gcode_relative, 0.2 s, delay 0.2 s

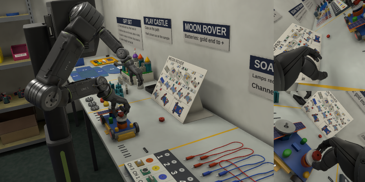R 190 -73 920, 0 -1 -100, 99 14 0, 35, tips 12 15 104, 20 63 105, 5 63 105, -8 34 55, -18 33 50. L 398 237 942, -1 1 -100, -47 88 1, 42, tips 12 -12 105, 20 -66 105, 5 -66 105, -9 -34 55, -18 -33 50. Base. Camera -120 -1171 1451, 32 88 -35, 92 -38 -9

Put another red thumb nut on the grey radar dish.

T1 G91 G1 X-0.4 Y0.4 Z0.1 A0.0 B0.0 C0.0 S35.5
T2 G91 G1 X3.0 Y-42.3 Z-12.9 A0.0 B-0.3 C6.7 S41.8
